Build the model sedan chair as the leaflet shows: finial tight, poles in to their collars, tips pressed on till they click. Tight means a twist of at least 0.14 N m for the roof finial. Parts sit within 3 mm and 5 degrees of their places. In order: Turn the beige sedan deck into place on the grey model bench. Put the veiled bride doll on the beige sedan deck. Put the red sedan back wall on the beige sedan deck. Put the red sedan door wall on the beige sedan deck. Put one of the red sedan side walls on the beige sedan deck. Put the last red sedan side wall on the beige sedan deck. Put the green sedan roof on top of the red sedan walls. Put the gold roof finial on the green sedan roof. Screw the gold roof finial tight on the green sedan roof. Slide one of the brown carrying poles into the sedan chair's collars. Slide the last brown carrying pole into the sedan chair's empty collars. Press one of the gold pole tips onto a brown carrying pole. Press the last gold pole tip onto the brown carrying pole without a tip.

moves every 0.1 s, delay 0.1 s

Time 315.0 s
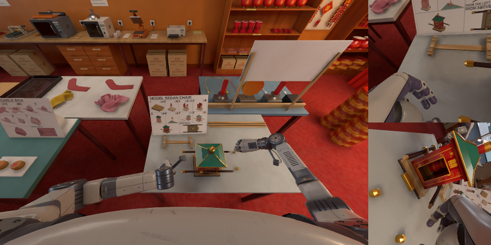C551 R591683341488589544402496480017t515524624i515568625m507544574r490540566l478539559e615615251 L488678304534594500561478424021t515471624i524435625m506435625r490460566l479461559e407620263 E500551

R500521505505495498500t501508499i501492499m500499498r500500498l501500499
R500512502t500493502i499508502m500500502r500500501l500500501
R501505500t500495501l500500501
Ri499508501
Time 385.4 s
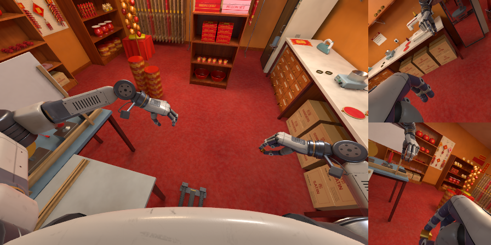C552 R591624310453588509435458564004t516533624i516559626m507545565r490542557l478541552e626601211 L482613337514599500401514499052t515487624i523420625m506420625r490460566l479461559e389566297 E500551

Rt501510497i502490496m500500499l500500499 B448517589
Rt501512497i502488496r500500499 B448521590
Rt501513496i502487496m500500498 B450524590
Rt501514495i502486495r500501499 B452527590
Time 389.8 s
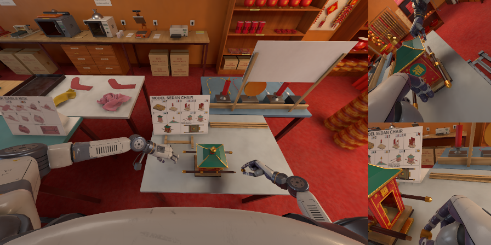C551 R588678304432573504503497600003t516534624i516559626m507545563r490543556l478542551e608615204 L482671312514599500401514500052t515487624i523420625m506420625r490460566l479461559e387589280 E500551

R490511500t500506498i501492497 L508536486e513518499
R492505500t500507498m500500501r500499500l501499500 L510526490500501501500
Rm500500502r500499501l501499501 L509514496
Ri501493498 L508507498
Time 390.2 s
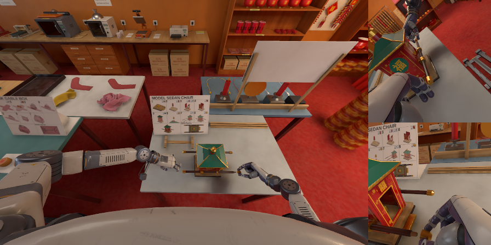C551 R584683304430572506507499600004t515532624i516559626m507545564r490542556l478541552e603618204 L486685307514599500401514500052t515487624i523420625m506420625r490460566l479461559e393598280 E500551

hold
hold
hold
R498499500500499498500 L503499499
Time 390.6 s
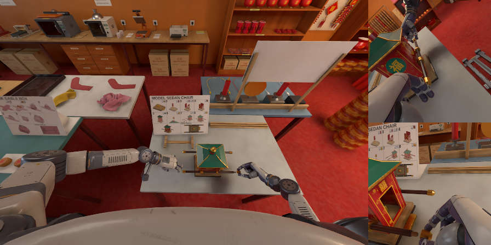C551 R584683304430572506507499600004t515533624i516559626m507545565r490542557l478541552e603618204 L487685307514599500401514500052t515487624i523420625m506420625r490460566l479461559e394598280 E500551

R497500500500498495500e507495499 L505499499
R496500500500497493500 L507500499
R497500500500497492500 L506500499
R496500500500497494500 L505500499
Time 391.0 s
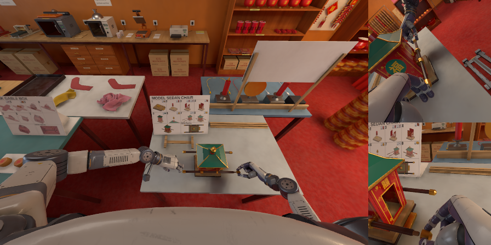C551 R583683304435576504504499600004t515533624i516559626m507545565r490542557l478541552e605617204 L489685307514599500401514500052t515487624i523420625m506420625r490460566l479461559e395598281 E500551

R496500500500498496500
R495500500500499498500 L501500500
R495500500
R496500500
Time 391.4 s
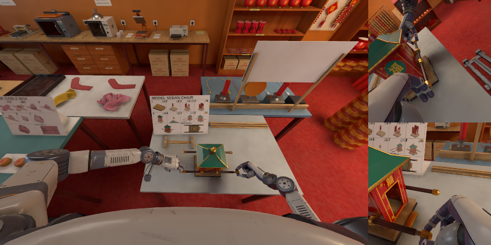C551 R581683304439579502502498600004t515533624i516559626m507545565r490542557l478541552e607616204 L490685306514599500401514500052t515487624i523420625m506420625r490460566l479461559e395599281 E500551

R497500500 Li501500500
Li501499500
hold
hold
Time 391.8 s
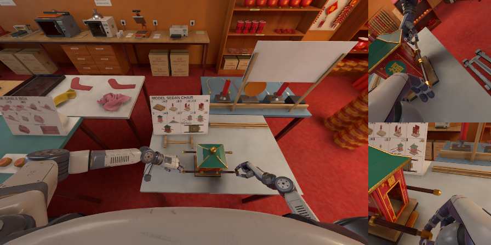C551 R581683304439579502502498600004t515533624i516559626m507545565r490542557l478541552e606616203 L490685306514599500401514500051t515487624i524421625m506420625r490460566l479461559e395599281 E500551

R498500500 L501500500i500498500
R496500500 L502500500
R496500500t502508498i501491498r500500501 Li500497500
R496501500t503510497i502489497r500501500
Rt503511497i502488496m500500499l500500499 Li500495500
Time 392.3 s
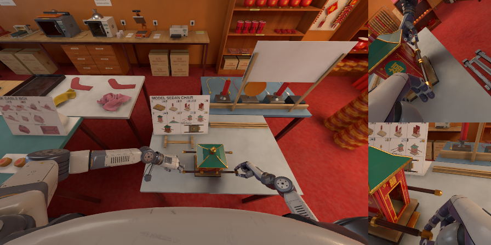C551 R580683304439579502502498600004t514533624i516559626m507545565r490542557l478541552e606616203 L490685307514599500401514500050t515487624i524422625m506420625r490460566l479461559e396599281 E500551

Rt503513496i502487495r500501499
Rt503514496i502486495r500500499l500501499 Li500494500
Rt504515495i503485494m500500499r500500499
Ri503485495 Li500493500
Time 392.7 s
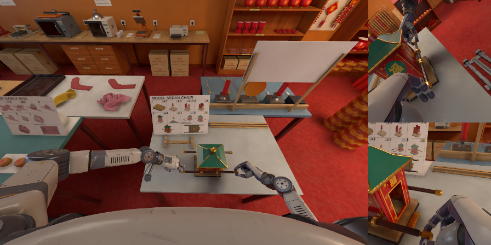C551 R580683304439579502502498600003t514533624i516558626m507545564r490543557l478542551e606616203 L490685307514599500401514500050t515487624i523422625m506420625r490460566l479461559e396599281 E500551

R498500500t505522492i504478491 L502500500
R496500500t505525490i504475489 Li501493500
R495500500t505525490i504474488 L503500500i501492500
R495501499t505525490
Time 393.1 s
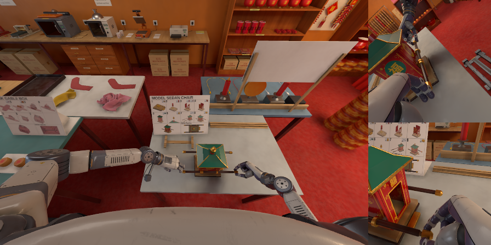C551 R579683304439580502502498600002t514534624i516558626m507545563r490543556l478542551e606616203 L490685306514599500401514500050t515487624i524422625m506420625r490460566l479461559e396599281 E500551

R494501499 L504500501i501491500
R494501499 Li501490500
R493501500 L504500500
R493501500 L504500500i500488500
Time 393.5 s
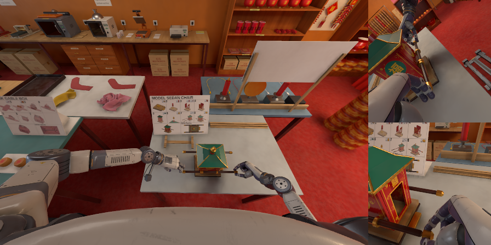C551 R579683304440580503502498600002t514534624i516558626m507545563r490543556l478542551e606616203 L490685307514599500401514501050t515487624i524423625m506420625r490460566l479461559e396599282 E500551

Li500487500
hold
R496501499 Li501486500
Li501485500
Li501484500
Rt507525490i505474489
R497502499 L503500500i501483499
R499502499 L501500500
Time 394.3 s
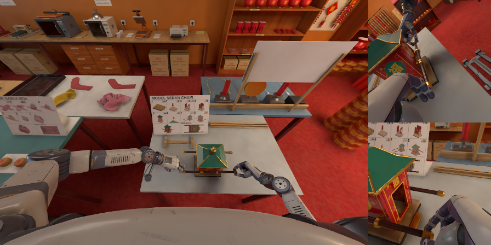C551 R578682304440580503502498600002t514534624i516558626m507545563r490543556l478542551e606616203 L490685307514599500401514501050t515486624i523422625m506420625r490460566l479461559e396599282 E500551

R500501500 L500500500i501483499
R500501500 L499500500
L498499500
L497499500
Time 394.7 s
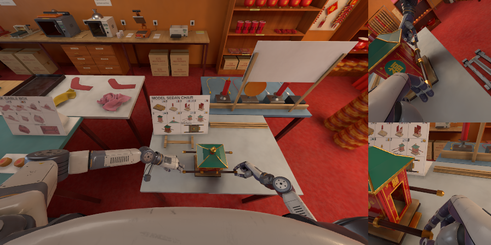C551 R578683304439579502502498600002t515534624i516558626m507545563r490543556l478542551e606616203 L489685306514599500401514501053t515486624i524417625m506420625r490460566l479461559e395599281 E500551

R499500500 L498499500i501492499
Li500495500
Li500498500
Li500499500
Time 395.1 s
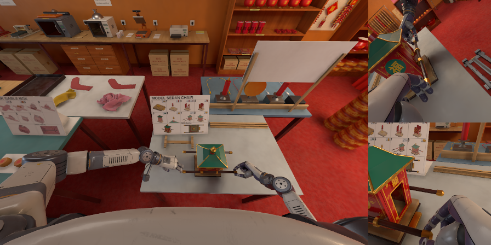C551 R578683304439579502502498600002t516534624i516558626m507545563r490543556l478542551e606616203 L488685306514599500401514500056t515487624i524412625m506420625r490460566l479461559e394598280 E500551

Li500501500
Li500502500
R500500500 Li500502500
R502500500t504519494i504481493m500500499r500500499 Li500502500
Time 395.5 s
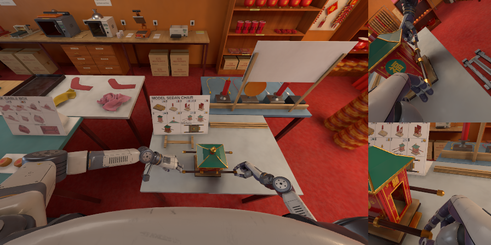C551 R578683304439579502502498600003t516534624i516558626m507545563r490543556l478542551e606616203 L488685306514599500401514500054t515487624i524414625m506420625r490460566l479461559e394598280 E500551

Rt503512497i502488496 Li500503500
R503500500 Li500504500
R503500500t501512496i500486495
R503500500i501487495
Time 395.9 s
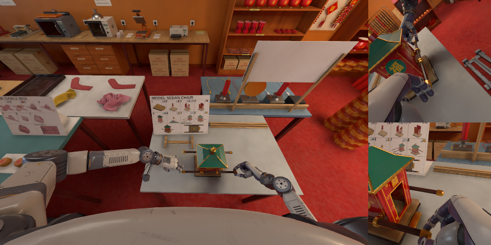C551 R579683304439579502502498600003t518533624i516559626m507545562r490543556l478542551e606616203 L488685306514599500401514500053t515487624i524418625m506420625r490460566l479461559e394598280 E500551

R503500500 Li500501500
R500500500t501514496i502485495
Rt501515495
Rt500515495
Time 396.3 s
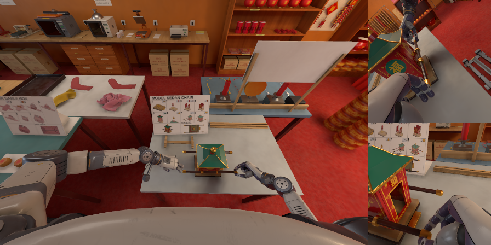C551 R579683304439579502502499600003t518533624i516559626m507545562r490543556l478542551e606616203 L489685306514599500401514500052t515487624i524419625m506420625r490460566l479461559e395598280 E500551

Ri503484494
hold
hold
Rt500512496i502487495
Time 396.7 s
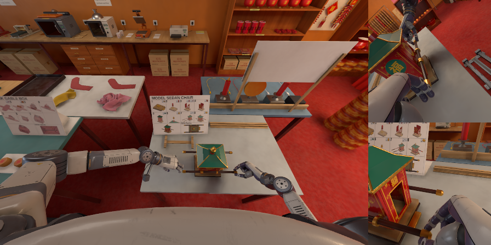C551 R579683304439579502502498600003t517534624i516559626m507545562r490543556l478542551e606616203 L488685306514599500401514500052t515487624i524419625m506420625r490460566l479461559e395598280 E500551

Rt500508498i501491498
Rt500502500i500498500
Rt500499500i500501500
Rt500497500i500503499
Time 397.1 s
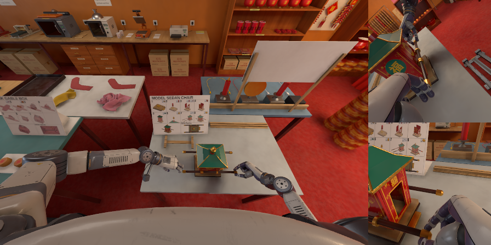C551 R579683304439579502502498600005t517533625i516560627m507545562r490543556l478542551e606616203 L488685306514599500401514500052t515487624i524420625m506420625r490460566l479461559e394598280 E500551

Rt500494500i499508499m500500501r500500501l500500501
Rt499488500i499513499m500497504r500498504l501498503
Rt498492500i499509500m500499507r500499504l501497504
Rt499497500i500503500r500498506l500499504
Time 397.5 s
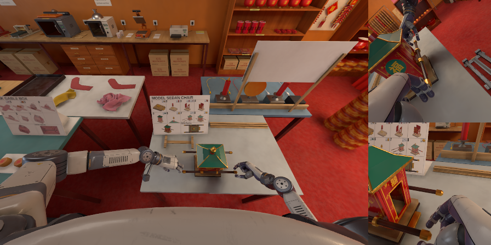C551 R579683304439579502502498600017t517524625i515570626m507543564r490542558l478541553e606616203 L488685306514599500401514500052t515487624i524419625m506420625r490460566l479461559e394598280 E500551

Rt499501500m499500506l500499502
Rm499500506r500500504l500500502
Rr500500502
Rm500500502r500500502l500500503
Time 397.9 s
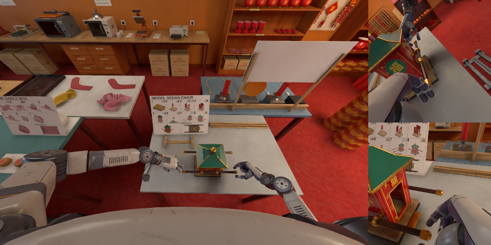C551 R579683304439579502502498600018t516523625i515570626m506543572r490541563l478539556e606616203 L488685306514599500401514500052t515487624i524420625m506420625r490460566l479461559e394598280 E500551

Rm500501501r500500502l501500502
Rr500500502
Rl501500501
L500499500
R507500500 L493488500
R516499500 L482473500
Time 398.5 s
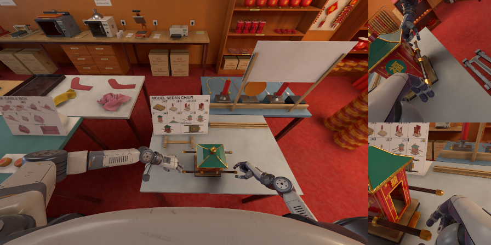C551 R579683304439579502502498600018t516523625i515570626m506544574r490541566l479539559e606616203 L488685306514599500401514500052t515487624i524419625m506420625r490460566l479461559e394598280 E500551

R525488500 L473461501
R528472499 L471457500
R530460499 L472459500
R529457500 L475462500
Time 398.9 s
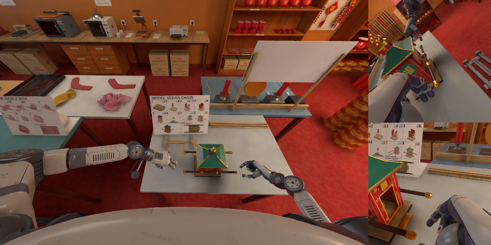C551 R589676304439579502502498600018t515523625i515570626m506544574r490541566l479539559e610613203 L479670306514599500401514500052t515487624i524420625m506420625r490460566l479461559e385590277 E500551

R528459500 L480470500
R525462500 L486479500
R521470500 L492489500e494490497
R514479500 L497495501
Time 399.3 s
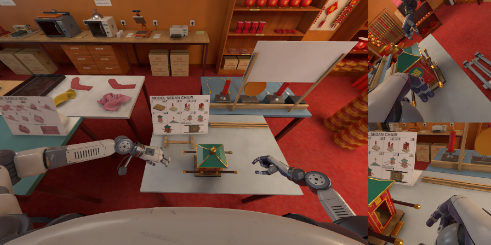C551 R600659304439580502502498600018t515523625i515570626m506544574r490541566l479539559e618603201 L471659306514599500401514500052t515487624i524420625m506420625r490460566l479461559e377581271 E500551

R507489500
R503496501
hold
hold
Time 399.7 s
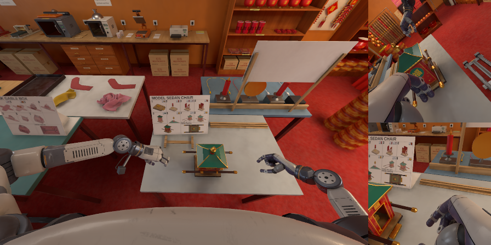C551 R602656304439579502502498600018t515523625i515570626m506544574r490541566l479539559e620602200 L471659306514599500401514500052t515487624i524420625m506420625r490460566l479461559e377580271 E500551

R500500500
hold
hold
hold
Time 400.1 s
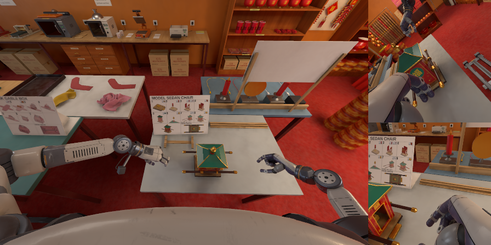C551 R602656304439579502502498600018t515523625i515570626m506544574r490541566l479539559e620602200 L471659306514599500401514500052t515487624i524420625m506420625r490460566l479461559e377580271 E500551

hold
hold
hold
hold
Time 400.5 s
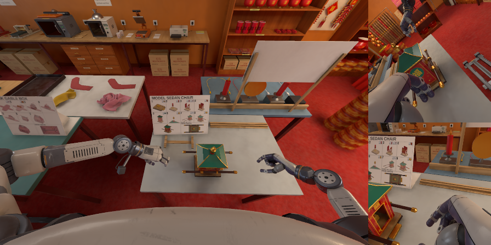C551 R602656304439579502502498600018t515523625i515570626m506544574r490541566l479539559e620602200 L471659306514599500401514500052t515487624i524420625m506420625r490460566l479461559e377580271 E500551

done
